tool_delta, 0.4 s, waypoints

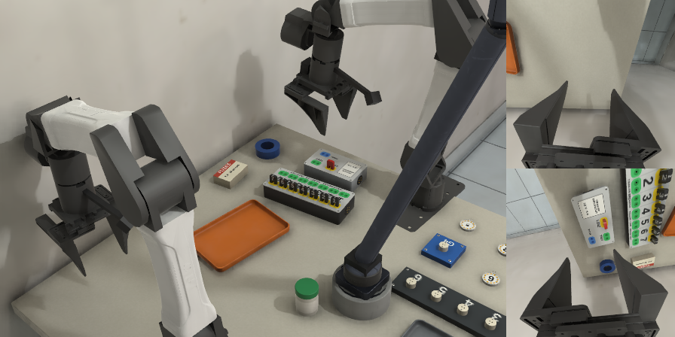R 129 721 1140, -11 99 10, -66 0 -75, 75. L -290 728 765, 1 100 -5, -76 -2 -65, 75. Camera 846, -3 59 81, 100 6 0

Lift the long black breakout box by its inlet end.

R585604486494447487500
